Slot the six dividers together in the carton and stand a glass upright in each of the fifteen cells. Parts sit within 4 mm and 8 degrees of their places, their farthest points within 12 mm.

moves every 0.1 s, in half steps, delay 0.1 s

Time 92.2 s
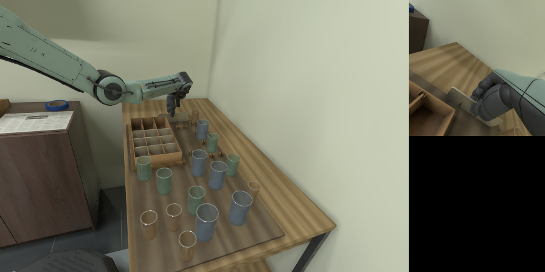C530 R468614507498600508467492594000t519546648i530564649m508564649r487550569e426553413

R500484500
R500470500
R500454498
R495442492
R486436481
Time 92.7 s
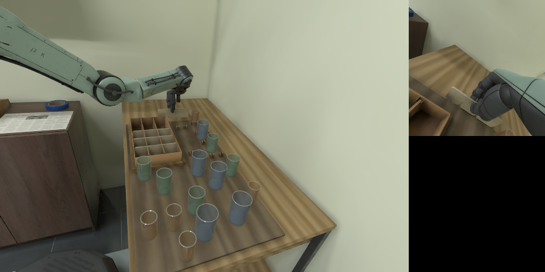C530 R468604507498600508467492594000t519546648i531564650m508564649r487552567e426554412

R477446464
R468462448
R461476437
R454484425
R449488418
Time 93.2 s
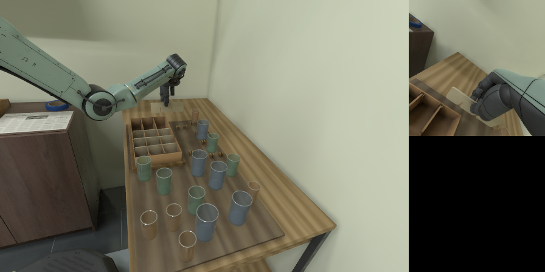C530 R459594492498600508467492594000t519546648i531564650m508564649r487552567e418567402

R447490416
R449492420
R456500429
R465508445
R477514464
